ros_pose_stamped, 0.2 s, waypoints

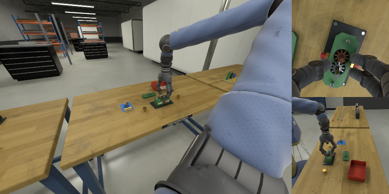R 485 -659 85, 0 -1 -100, -100 10 0, 33, tips 0 -28 176, 15 28 178, -15 28 178. Camera 114 -73 475, 59 -62 -52, -73 -69 0
pose: {position: {x: 0.4851, y: -0.6591, z: 0.0852}, orientation: {x: 0.671, y: -0.741, z: 0.004, w: 0.003}}
gripper: {position: 0.0332}
thumb: {thumb_x: 0.0000, thumb_y: -0.0280, thumb_z: 0.1760}
index: {index_x: 0.0152, index_y: 0.0278, index_z: 0.1779}
middle: {middle_x: -0.0152, middle_y: 0.0277, middle_z: 0.1775}

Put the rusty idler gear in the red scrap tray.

pose: {position: {x: 0.4854, y: -0.6595, z: 0.0781}, orientation: {x: 0.675, y: -0.738, z: 0.003, w: 0.003}}
gripper: {position: 0.0261}
thumb: {thumb_x: 0.0000, thumb_y: -0.0245, thumb_z: 0.1761}
index: {index_x: 0.0152, index_y: 0.0239, index_z: 0.1782}
middle: {middle_x: -0.0152, middle_y: 0.0236, middle_z: 0.1776}
